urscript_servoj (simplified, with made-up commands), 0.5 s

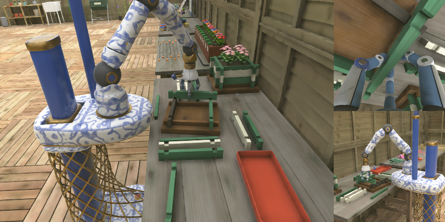R joints -32 33 3 111 -2 37 -46, 419 244 104, -1 0 -100, 15 99 0, 28, tips 0 -13 148, 22 14 146, -22 15 146. Torso joints 588. Base. Camera 321 -915 661, -2 87 -49, 100 0 -5
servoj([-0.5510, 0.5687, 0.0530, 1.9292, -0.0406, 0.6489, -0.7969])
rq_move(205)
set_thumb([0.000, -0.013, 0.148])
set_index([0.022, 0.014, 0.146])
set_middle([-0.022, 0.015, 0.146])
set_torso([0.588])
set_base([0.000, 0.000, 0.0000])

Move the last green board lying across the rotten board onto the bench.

servoj([-0.6589, 0.4506, 0.0221, 1.8557, -0.0159, 0.8431, -0.5346])
rq_move(230)
set_thumb([0.000, 0.002, 0.140])
set_index([0.018, 0.003, 0.143])
set_middle([-0.025, 0.007, 0.145])
set_base([0.000, 0.000, 0.0001])
